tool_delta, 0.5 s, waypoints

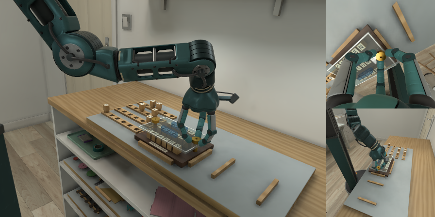R 113 318 582, 0 100 0, -40 0 -92, 24, tips 0 -20 153, 19 11 153, -16 9 153. Base. Camera 402, 2 37 93, 100 -6 0

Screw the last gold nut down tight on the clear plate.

R500500501500500500481t500528483i466480474m533481473 B500500500
